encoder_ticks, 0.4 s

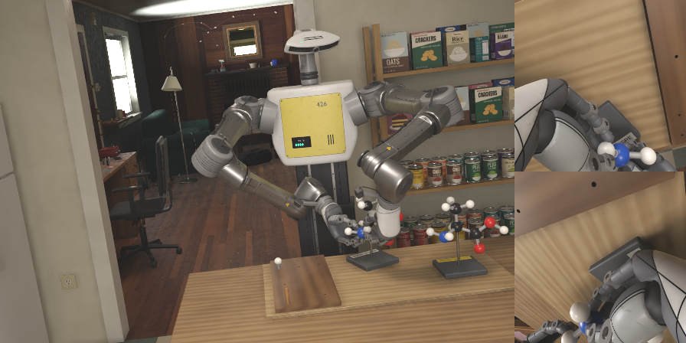R joints 78 25 -119 115 -16 -58 -56, 522 131 118, 73 68 7, -3 14 -99, 15, tips 16 37 134, 26 67 135, 7 70 136, -11 44 67. L joints 81 46 -90 78 125 -86 70, 576 165 139, -85 -42 -33, -26 -23 94, 11, tips 16 -34 134, 26 -61 135, 6 -62 135, -11 -46 60. Torso joints 814. Base. Camera 2174 164 648, -97 -18 -19, -16 98 -12
2931,2337,697,3359,1868,1388,1407,15,16,37,134,26,67,135,7,70,136,-11,44,67,2965,2569,1024,2933,3473,1072,2845,11,16,-34,134,26,-61,135,6,-62,135,-11,-46,60,814,0,0,2048

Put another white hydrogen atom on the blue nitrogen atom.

2929,2336,700,3353,1864,1386,1407,0,16,42,133,25,62,134,7,63,133,-11,44,67,2962,2567,1023,2939,3474,1075,2849,0,19,-65,121,23,-47,129,6,-47,128,-11,-46,60,814,0,0,2048
